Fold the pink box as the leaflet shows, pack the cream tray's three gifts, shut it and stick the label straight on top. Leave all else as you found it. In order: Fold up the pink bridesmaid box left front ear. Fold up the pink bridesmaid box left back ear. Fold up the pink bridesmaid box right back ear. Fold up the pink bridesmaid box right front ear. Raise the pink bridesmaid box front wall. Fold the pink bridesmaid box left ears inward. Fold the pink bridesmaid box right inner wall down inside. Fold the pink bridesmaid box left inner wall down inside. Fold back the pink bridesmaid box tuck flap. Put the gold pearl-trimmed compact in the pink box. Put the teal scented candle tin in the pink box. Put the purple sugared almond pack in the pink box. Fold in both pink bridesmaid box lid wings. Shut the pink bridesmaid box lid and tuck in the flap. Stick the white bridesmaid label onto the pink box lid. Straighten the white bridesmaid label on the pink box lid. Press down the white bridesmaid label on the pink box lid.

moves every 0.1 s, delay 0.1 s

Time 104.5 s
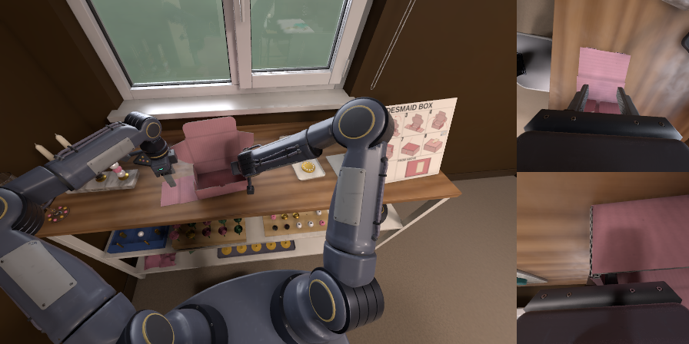C550 R485648386484578561403500475007e552553329 L420635360500600500468500595052e388572290 E486550

L453521495500495500500e483511484
L462529495e484516489
L476534497501498501500e488517495
L490528499
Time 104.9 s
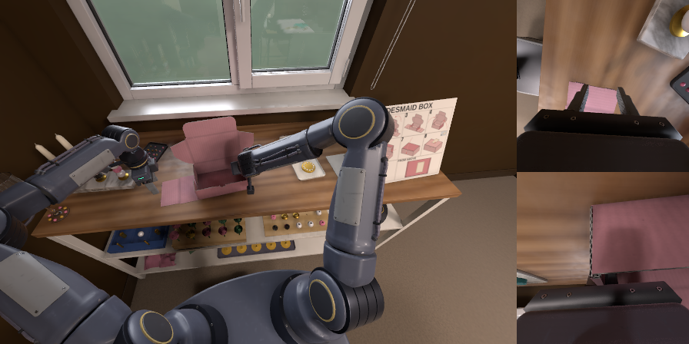C550 R485648386484578561403500475007e552553329 L402645358501600500462501593052e381576284 E486550

L500518500500499500500
L505507501
L507503501
L509502502
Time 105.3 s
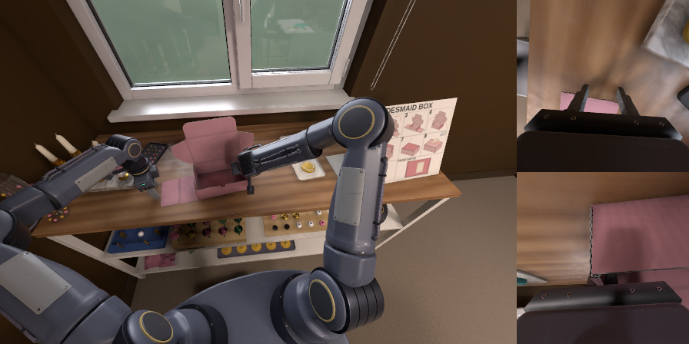C550 R485648386484578561403500475007e552553329 L401651358500600500461500592052e379580284 E486550

R501508501 L511502502
L510501502
L507500501
L506496501501500497500
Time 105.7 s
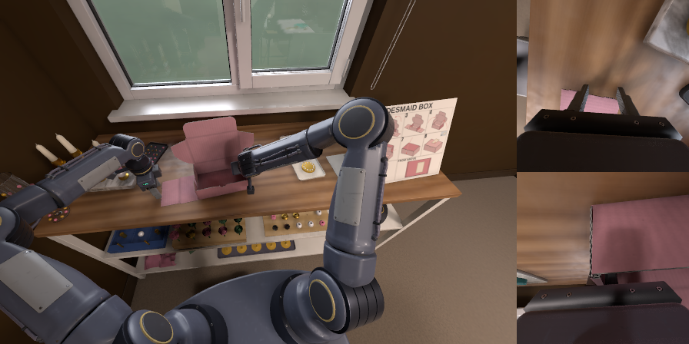C550 R486648386485578561403500475007e552553329 L403651358499600500461500592052e380579285 E486550

L506490501502500493500
L508483502504500487500
L512479503505500482500
L518479505506502481500
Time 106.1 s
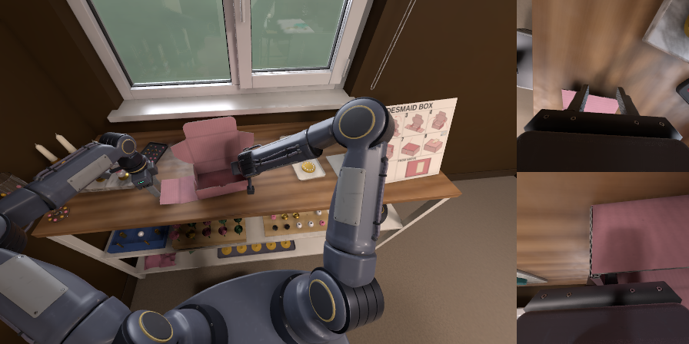C550 R486648386484578560403500475007e552553329 L404647358511599503461502592052e378579282 E486550

L524481506506504483500e492512495
L528491508505507489500e497512503
L526503508504508496500e501510509
L522513506e502509510
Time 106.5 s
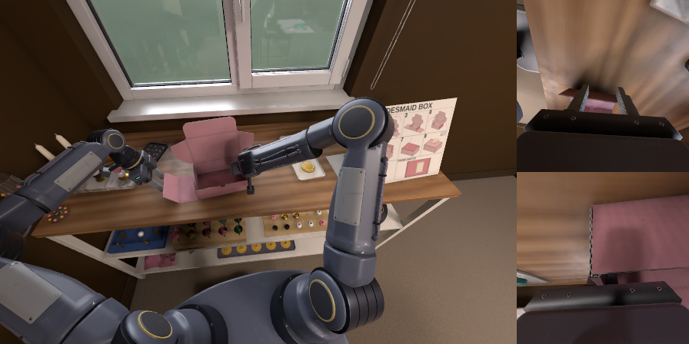C550 R485648386484578560403500475007e552552329 L412642361530595508469502595052e376583280 E486550

L519519504
L513517502499497500500
L509517500498495500500
L503498500499490500500
